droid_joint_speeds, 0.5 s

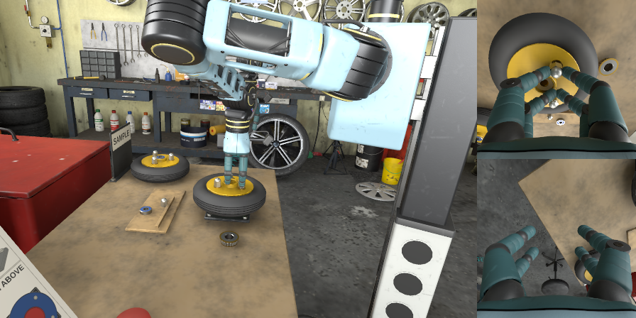R joints 103 46 -109 110 -85 78 153, 445 -167 171, 0 0 -100, 3 100 0, 58, tips 18 -37 131, 19 37 131, -19 37 131, -19 -37 131. L joints 105 40 -123 131 -96 65 -153, 329 119 104, 0 0 -100, -48 88 0, 12, tips 19 14 131, 19 -15 131, -19 -6 128, -19 6 128. Torso joints 723. Base. Camera -8 779 426, 42 -84 -34, -89 -46 5

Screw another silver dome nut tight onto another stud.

[0.00, 0.00, 0.00, 0.00, 0.00, 0.00, 0.00, 0.48, 0.000, 0.000, 0.000, 0.000, 0.000, 0.000, 0.000, 0.000, 0.000, 0.000, 0.000, 0.000, -0.01, 0.02, 0.01, 0.01, -0.01, 0.01, 0.25, 0.78, 0.000, 0.029, 0.007, 0.000, -0.039, 0.011, 0.000, -0.027, 0.006, 0.000, 0.026, 0.006, 0.000, 0.000, 0.000, 0.000]
